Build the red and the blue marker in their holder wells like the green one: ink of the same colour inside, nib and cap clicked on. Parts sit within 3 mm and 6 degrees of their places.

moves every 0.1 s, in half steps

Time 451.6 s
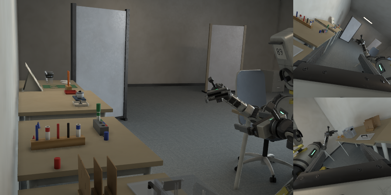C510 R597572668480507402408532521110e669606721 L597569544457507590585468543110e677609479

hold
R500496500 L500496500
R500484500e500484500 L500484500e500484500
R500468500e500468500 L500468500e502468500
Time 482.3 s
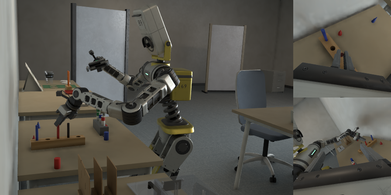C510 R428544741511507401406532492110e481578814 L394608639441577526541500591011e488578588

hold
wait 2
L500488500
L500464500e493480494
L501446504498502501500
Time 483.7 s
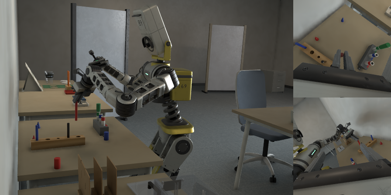C510 R428544741511507401406532492110e481578814 L414582665453577544568500573011e481569589

L589474558500524500500
L586478551500522500500
L578482545500520498500
L560488535500514498500
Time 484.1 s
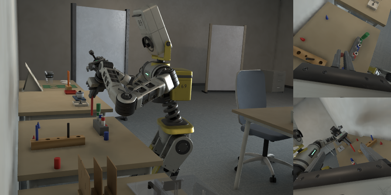C510 R428544741511507401406532492110e481578814 L432578676461577550579500561011e481568589

L536496521500508500500
L518502510500506500500
L509504506
hold
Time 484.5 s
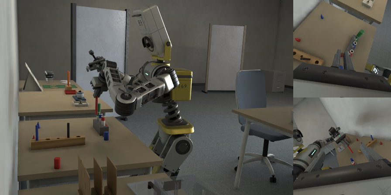C510 R428544741511507401406532492110e481578814 L436578678462577552581500559011e480568590

hold
L500500500
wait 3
L507504524
L515508549
L521510569
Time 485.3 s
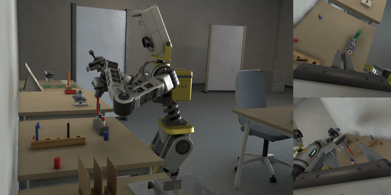C510 R428544741511507401406532492110e481578814 L438579683462577552581500559011e477569593

L521512577502500500500
L520514571
L516514553
L509518531
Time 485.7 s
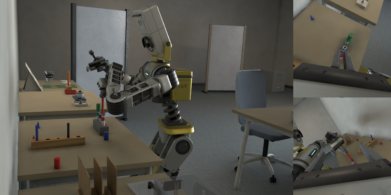C510 R428544741511507401406532492110e481578814 L442582698462576552581500559011e469571605

L504522511
L502522500
L500518498
L500510500
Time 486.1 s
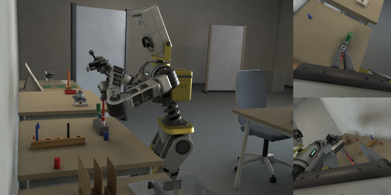C510 R428544741511507401406532492110e481578814 L443586699462576552581500559011e470574605

L500504500
hold
hold
L500518500
L500538500
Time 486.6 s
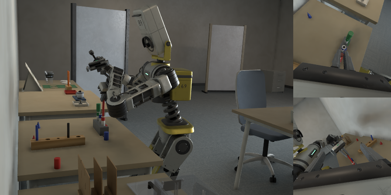C510 R428544741511507401406532492110e481578814 L443588699462576552581500559011e471575605

L500552500
L500560500
L500560500
L500556500
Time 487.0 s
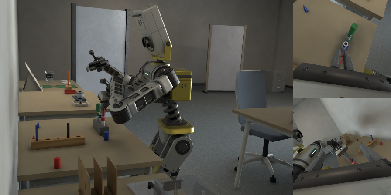C510 R428544741511507401406532492110e481578814 L443600699462576552581500558011e476582603

L500544498
L500530498
L500514500
L500504500500500500519
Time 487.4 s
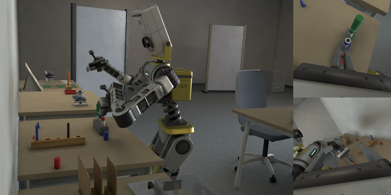C510 R428544741511507401406532492110e481578814 L443607699462576552581500559011e478585603

hold
hold
hold
hold
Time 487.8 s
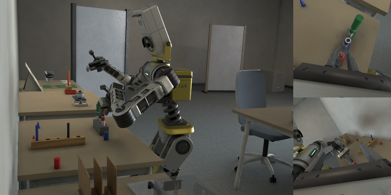C510 R428544741511507401406532492110e481578814 L443608699462576552581500559030e479585603

hold
hold
hold
hold
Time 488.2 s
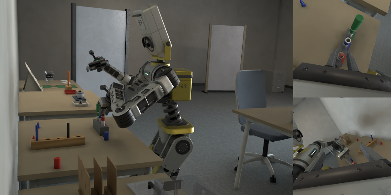C510 R428544741511507401406532492110e481578814 L443607699462576552581500559030e479585603

hold
hold
L498482500
L493462494500498500500
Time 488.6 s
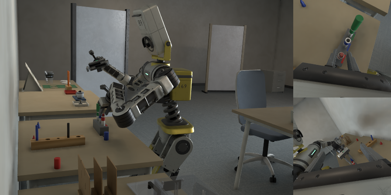C510 R428544741511507401406532492110e481578814 L442606699462576552581500559030e478584603

L478460478500494500500
L460468460500490500500e500470475
L440482441500486500500e512472466
L428492430500482500500e521480464
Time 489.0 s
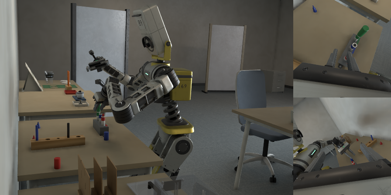C510 R428544741511507401406532492110e481578814 L434599691459576550577500564030e478579598

L425498425502482500500e522484466
L426500423501482502500
L424500422500480502500
L424500422500480500500
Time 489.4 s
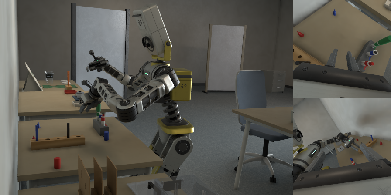C510 R428544741511507401406532492110e481578814 L417599674451576544567500574030e482576592

L424500422500482500500
L426500423500482502500
L426498423501480502500
L426500423501480502500
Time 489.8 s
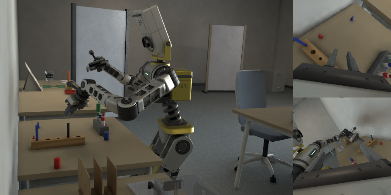C510 R428544741511507401406532492110e481578814 L401599657445575537555500583030e483573590

L426500423500480502500
L426500423500480502500
L425500425500482502500
L427500425500482500500
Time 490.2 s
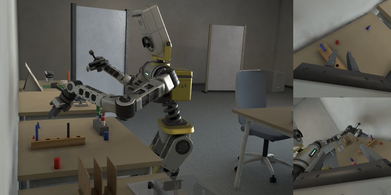C510 R428544741511507401406532492110e481578814 L384599641440575529543500590030e480572592

L434506431500482500500
L445512444500486502500
L467518467500490502500
L485518486
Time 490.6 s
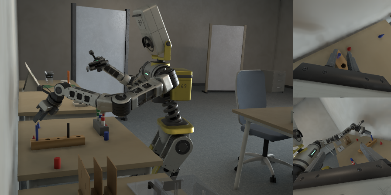C510 R428544741511507401406532492110e481578814 L372601629437574523533500594030e475570596

L495514497
L499508498
hold
hold
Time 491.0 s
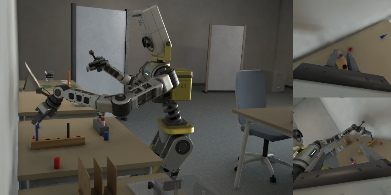C510 R428544741511507401406532492110e481578814 L372603628437574522533500594030e475571596

hold
L500510500
L500522498
L498524500
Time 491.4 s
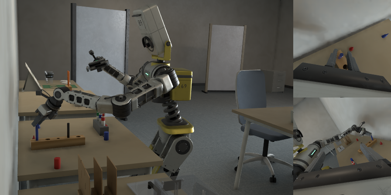C510 R428544741511507401406532492110e481578814 L372606628437574522533500594030e476572596

L498518500
L500508500
hold
hold
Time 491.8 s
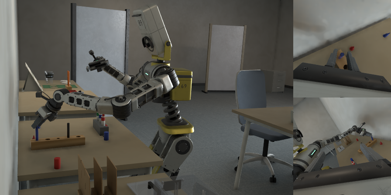C510 R428544741511507401406532492110e481578814 L372608628437574522533500594030e476573597

L500500500500500500470
hold
hold
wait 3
L500496500
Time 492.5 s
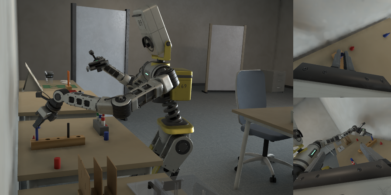C510 R428544741511507401406532492110e481578814 L372608628437574522533500594011e476573597

L500476500
L500454500
L505444503
L512444511500504500500
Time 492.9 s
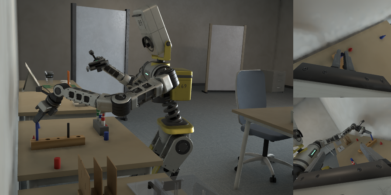C510 R428544741511507401406532492110e481578814 L372600628437574522533500594011e475570596

L531448532500510500500
L553456554500516500500
L568466568500520500500
L573472573500524498500
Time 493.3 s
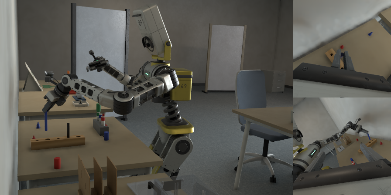C510 R428544741511507401406532492110e481578814 L382590638439574528543501590011e478568591

L575476573500524498500
L577476574500524498500
L577476576500524500500
L575476575502524500500
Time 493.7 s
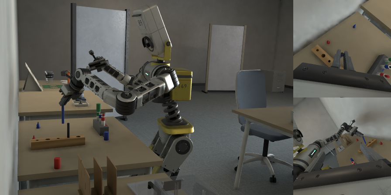C510 R428544741511507401406532492110e481578814 L399584654445574538558501581011e481567589

L575476575502524499500
L577476574500524498500
L577474574500524500500
L575474573500524500500
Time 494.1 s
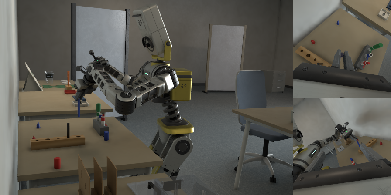C510 R428544741511507401406532492110e481578814 L416579670453574548571500570011e480567590

L575474573500524500500e477486517
L576476571500522500500e475482521
L569478566500520498500
L557484555500518498500
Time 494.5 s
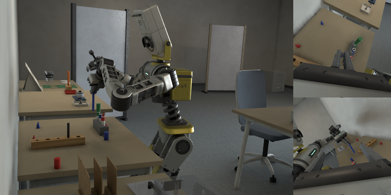C510 R428544741511507401406532492110e481578814 L432573685462574555582500557011e475564594

L537494535500512500500
L520500519500508500500
L510502511
L505502505
